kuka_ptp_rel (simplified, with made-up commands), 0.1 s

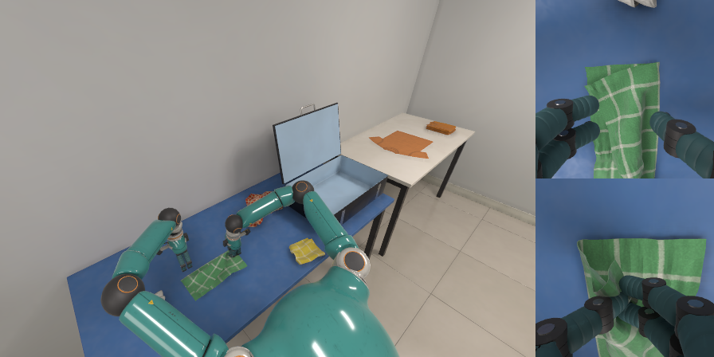R joints 133 49 -102 98 -89 67 81, 566 -60 72, 27 -3 -96, -96 5 -27, 0, tips 0 -6 145, 12 4 147, -12 1 147. L joints 141 58 -105 83 -62 82 43, 576 154 174, 1 0 -100, 100 -8 1, 40, tips 0 29 146, 12 -28 146, -12 -28 147. Torso joints 367. Base. Camera -150 317 1011, 64 -53 -56, -65 -76 -1

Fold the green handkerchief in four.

R: PTP_REL {A1 1.38, A2 -0.55, A3 -2.26, A4 3.30, A5 -4.44, A6 -1.88, A7 5.32}
L: PTP_REL {A1 0.18, A2 0.10, A3 0.05, A4 0.04, A5 0.02, A6 0.13, A7 0.01}
L: GRIP(39.8)
SET_torso({t1 -1.0})
